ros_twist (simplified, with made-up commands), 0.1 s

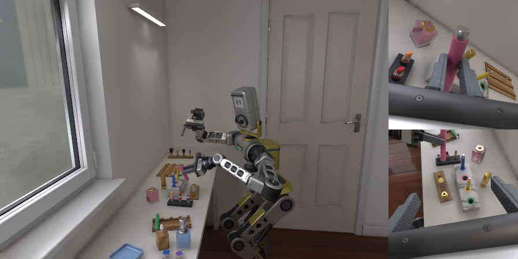R 409 -49 298, 34 75 -57, 94 -31 14, 110. L 483 219 173, 83 -42 -36, -26 -88 41, 19. Base. Camera 583 1533 678, -12 -97 -21, -99 13 -3

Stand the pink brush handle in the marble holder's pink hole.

right_twist: {linear: {x: 0.000, y: 0.000, z: 0.000}, angular: {x: 0.00, y: 0.00, z: 0.00}}
right_gripper: {position: 0.110}
left_twist: {linear: {x: -0.050, y: -0.190, z: -0.016}, angular: {x: 0.61, y: -0.88, z: -0.74}}
left_gripper: {position: 0.000}
cmd_vel: {linear: {x: 0.000, y: 0.000}, angular: {z: 0.00}}
